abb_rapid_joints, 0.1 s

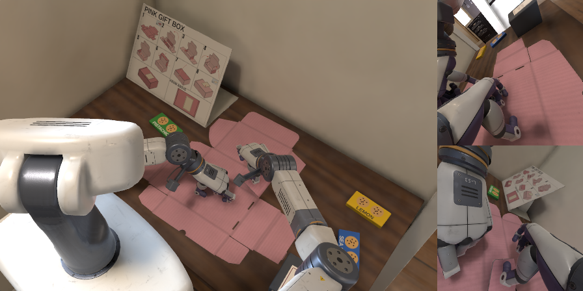R joints 57 5 -82 61 74 -32 -20, 582 146 798, 7 16 -98, 39 91 18, 31, tips 15 15 107, 16 78 108, 6 44 74, -10 40 66, -21 39 60. L joints 17 42 -40 101 62 -56 -34, 456 162 759, 1 0 -100, -44 90 0, 30, tips 16 -16 107, 16 -78 107, 6 -44 74, -10 -40 66, -21 -39 60. Torso joints 725. Base. Camera -14 -301 1866, 45 42 -79, 67 -74 -1
T_ROB_R: MoveAbsJ [57.3,5.2,-82.0,60.7,73.8,-32.3,-19.6], vmax, fine, tool0;
T_ROB_R: g_MoveTo 30.6;
T_ROB_R: Set_thumb [15.4,15.4,107.0];
T_ROB_R: Set_index [16.1,78.4,107.5];
T_ROB_R: Set_middle [6.0,43.6,74.3];
T_ROB_R: Set_ring [-9.8,40.2,66.1];
T_ROB_R: Set_little [-21.3,39.3,59.7];
T_ROB_L: MoveAbsJ [17.2,41.8,-39.9,101.3,61.9,-55.6,-33.7], vmax, fine, tool0;
T_ROB_L: g_MoveTo 30.1;
T_ROB_L: Set_thumb [15.8,-15.5,107.0];
T_ROB_L: Set_index [16.0,-77.5,107.5];
T_ROB_L: Set_middle [6.0,-43.6,74.4];
T_ROB_L: Set_ring [-9.6,-40.1,65.9];
T_ROB_L: Set_little [-21.2,-39.4,59.6];
Set_torso [725.5];
Set_base [0.0,0.0,0.0];

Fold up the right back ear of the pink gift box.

T_ROB_R: MoveAbsJ [60.0,12.7,-80.5,71.4,76.7,-37.9,-20.4], vmax, fine, tool0;
T_ROB_R: g_MoveTo 30.7;
T_ROB_R: Set_thumb [16.4,15.4,107.0];
T_ROB_R: Set_index [15.4,78.6,107.4];
T_ROB_R: Set_middle [6.0,42.9,74.3];
T_ROB_R: Set_ring [-9.8,40.3,65.4];
T_ROB_R: Set_little [-21.5,38.5,59.7];
T_ROB_L: MoveAbsJ [16.8,41.0,-40.4,98.9,62.8,-54.5,-35.8], vmax, fine, tool0;
T_ROB_L: g_MoveTo 33.8;
T_ROB_L: Set_thumb [15.7,-14.4,107.1];
T_ROB_L: Set_index [15.0,-82.3,109.6];
T_ROB_L: Set_middle [6.0,-43.3,74.6];
T_ROB_L: Set_ring [-9.6,-40.0,66.5];
T_ROB_L: Set_little [-21.1,-39.4,59.7];
Set_torso [724.4];
